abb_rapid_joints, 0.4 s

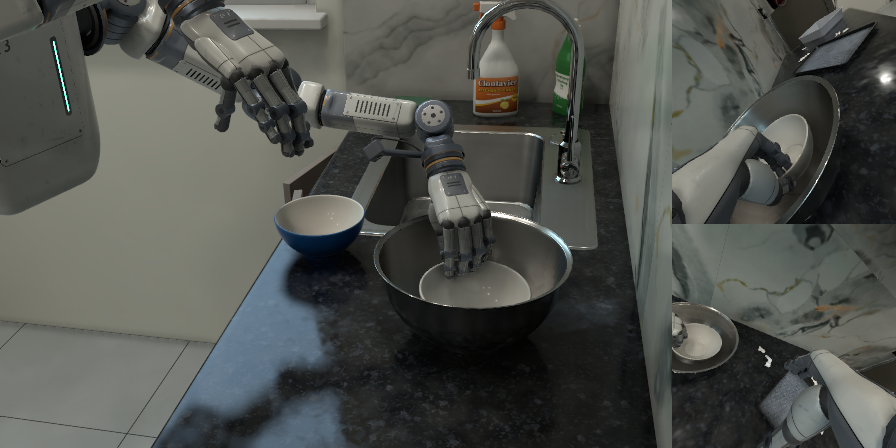R joints 109 12 -85 99 -108 94 -94, 440 53 372, 0 0 -100, 100 0 0, 96, tips 15 -12 123, 21 106 124, 4 106 125, -13 107 122, -28 104 102. L joints 37 38 -13 46 84 -66 -75, 533 335 75, 13 -13 -98, -70 69 -18, 2, tips 17 -36 125, 22 -54 126, 5 -52 126, -12 -54 121, -28 -57 109. Torso joints 708. Camera 1013 -584 694, -53 71 -46, 82 57 -6
T_ROB_R: MoveAbsJ [108.5,11.6,-84.9,99.3,-107.7,94.2,-93.6], vmax, fine, tool0;
T_ROB_R: g_MoveTo 96.0;
T_ROB_R: Set_thumb [14.9,-12.0,123.1];
T_ROB_R: Set_index [21.1,105.6,124.2];
T_ROB_R: Set_middle [3.9,106.3,125.3];
T_ROB_R: Set_ring [-12.6,106.7,121.6];
T_ROB_R: Set_little [-28.2,104.3,102.2];
T_ROB_L: MoveAbsJ [37.0,38.5,-12.7,45.6,83.9,-66.2,-74.9], vmax, fine, tool0;
T_ROB_L: g_MoveTo 1.8;
T_ROB_L: Set_thumb [16.7,-36.5,124.8];
T_ROB_L: Set_index [21.9,-54.3,125.7];
T_ROB_L: Set_middle [5.2,-52.3,125.9];
T_ROB_L: Set_ring [-12.4,-53.7,121.5];
T_ROB_L: Set_little [-27.6,-57.4,108.6];
Set_torso [707.8];

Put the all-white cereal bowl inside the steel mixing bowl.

T_ROB_L: MoveAbsJ [37.2,38.6,-13.1,45.9,83.5,-66.4,-74.1], vmax, fine, tool0;
T_ROB_L: g_MoveTo 18.8;
T_ROB_L: Set_thumb [15.3,-27.9,123.6];
T_ROB_L: Set_index [21.9,-63.1,125.4];
T_ROB_L: Set_middle [4.2,-62.3,125.5];
T_ROB_L: Set_ring [-12.4,-63.1,121.4];
T_ROB_L: Set_little [-27.6,-64.0,108.6];
